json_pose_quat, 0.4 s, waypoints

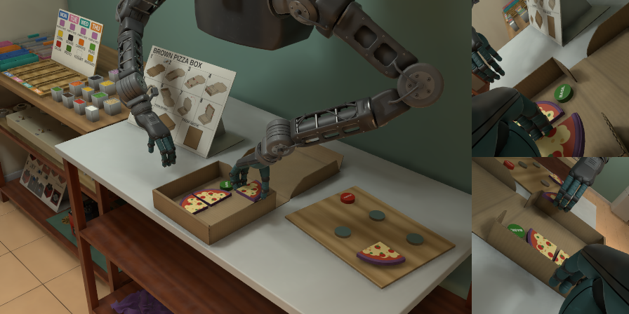R 210 -162 948, 0 0 -100, 2 100 0, 88, tips 15 -5 125, 21 98 125, 4 98 125, -12 99 121. L 152 171 945, 4 3 -100, 3 100 3, 64, tips 15 -9 125, 21 -88 126, 4 -88 126, -12 -88 121. Base. Camera 1133 1084 1793, -62 -62 -49, -71 71 0
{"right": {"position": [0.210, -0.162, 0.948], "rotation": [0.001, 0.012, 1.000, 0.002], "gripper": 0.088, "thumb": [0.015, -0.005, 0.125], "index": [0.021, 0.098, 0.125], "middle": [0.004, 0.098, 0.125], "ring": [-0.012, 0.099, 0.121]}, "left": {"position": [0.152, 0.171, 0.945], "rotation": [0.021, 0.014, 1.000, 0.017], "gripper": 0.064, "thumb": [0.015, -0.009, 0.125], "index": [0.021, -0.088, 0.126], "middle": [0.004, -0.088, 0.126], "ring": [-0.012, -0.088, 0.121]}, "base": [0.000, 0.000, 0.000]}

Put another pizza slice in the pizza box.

{"right": {"position": [0.211, -0.162, 0.949], "middle": [0.004, 0.099, 0.125], "ring": [-0.013, 0.099, 0.121]}, "left": {"position": [0.178, 0.121, 0.943], "rotation": [-0.004, 0.017, 1.000, -0.002], "gripper": 0.049, "thumb": [0.016, -0.016, 0.125], "index": [0.021, -0.085, 0.126], "middle": [0.004, -0.085, 0.125], "ring": [-0.012, -0.086, 0.121]}}
